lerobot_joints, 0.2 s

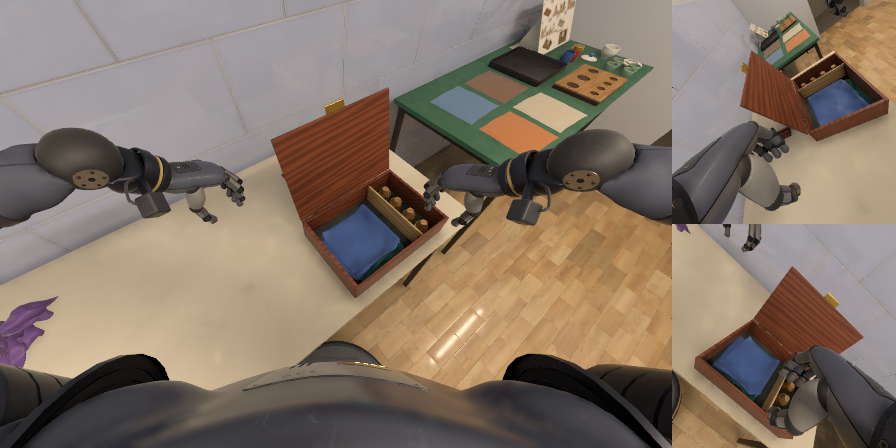R joints 98 80 -99 135 83 -51 12, 407 -220 309, -1 0 -100, 70 71 0, 45, tips 15 17 124, 21 77 125, 4 77 125, -13 78 122, -28 79 109. L joints 81 80 -82 134 79 -55 17, 418 230 309, -1 0 -100, -77 64 1, 45, tips 15 -17 124, 21 -77 125, 4 -77 125, -13 -78 122, -28 -80 109. Torso joints 809. Base. Head 0 57. Camera 127 0 707, 54 0 -84, 0 -100 0
{"right_j1.pos": 98.0, "right_j2.pos": 80.2, "right_j3.pos": -99.4, "right_j4.pos": 135.2, "right_j5.pos": 82.8, "right_j6.pos": -51.4, "right_j7.pos": 12.3, "right_grip.pos": 47, "right_thumb_x.pos": 14.8, "right_thumb_y.pos": 17.2, "right_thumb_z.pos": 124.0, "right_index_x.pos": 20.8, "right_index_y.pos": 77.0, "right_index_z.pos": 125.4, "right_middle_x.pos": 3.6, "right_middle_y.pos": 76.9, "right_middle_z.pos": 125.2, "right_ring_x.pos": -12.8, "right_ring_y.pos": 77.5, "right_ring_z.pos": 121.9, "right_little_x.pos": -27.8, "right_little_y.pos": 79.5, "right_little_z.pos": 109.3, "left_j1.pos": 81.3, "left_j2.pos": 80.3, "left_j3.pos": -81.5, "left_j4.pos": 134.5, "left_j5.pos": 78.8, "left_j6.pos": -55.4, "left_j7.pos": 17.1, "left_grip.pos": 47, "left_thumb_x.pos": 14.6, "left_thumb_y.pos": -17.0, "left_thumb_z.pos": 124.5, "left_index_x.pos": 21.3, "left_index_y.pos": -77.1, "left_index_z.pos": 125.3, "left_middle_x.pos": 3.9, "left_middle_y.pos": -77.5, "left_middle_z.pos": 125.3, "left_ring_x.pos": -12.7, "left_ring_y.pos": -77.8, "left_ring_z.pos": 121.6, "left_little_x.pos": -27.9, "left_little_y.pos": -79.8, "left_little_z.pos": 109.5, "t1.pos": 809.5, "forward.pos": 0.0, "left.pos": 0.0, "turn_left.pos": 0.0, "pan.pos": 0.0, "tilt.pos": 57.2}

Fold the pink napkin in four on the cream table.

{"right_j1.pos": 97.8, "right_j2.pos": 79.5, "right_j3.pos": -99.6, "right_j4.pos": 134.1, "right_j5.pos": 82.9, "right_j6.pos": -51.2, "right_j7.pos": 12.0, "right_grip.pos": 47, "right_thumb_x.pos": 14.9, "right_thumb_y.pos": 16.9, "right_thumb_z.pos": 124.0, "right_index_x.pos": 21.0, "right_index_y.pos": 76.8, "right_index_z.pos": 125.4, "right_middle_x.pos": 3.6, "right_middle_y.pos": 77.0, "right_middle_z.pos": 125.2, "right_ring_x.pos": -12.7, "right_ring_y.pos": 76.9, "right_ring_z.pos": 121.9, "right_little_x.pos": -27.6, "right_little_y.pos": 78.9, "right_little_z.pos": 109.3, "left_j1.pos": 81.2, "left_j2.pos": 79.6, "left_j3.pos": -81.7, "left_j4.pos": 133.4, "left_j5.pos": 78.8, "left_j6.pos": -55.4, "left_j7.pos": 16.8, "left_grip.pos": 48, "left_thumb_x.pos": 14.8, "left_thumb_y.pos": -17.6, "left_thumb_z.pos": 124.5, "left_index_x.pos": 21.2, "left_index_y.pos": -77.3, "left_index_z.pos": 125.3, "left_middle_x.pos": 3.9, "left_middle_y.pos": -77.6, "left_middle_z.pos": 125.3, "left_ring_x.pos": -12.7, "left_ring_y.pos": -77.9, "left_ring_z.pos": 121.7, "left_little_x.pos": -27.8, "left_little_y.pos": -79.2, "left_little_z.pos": 109.4, "t1.pos": 809.5, "forward.pos": -44.3, "left.pos": 0.0, "turn_left.pos": 0.1, "pan.pos": 0.0, "tilt.pos": 57.3}
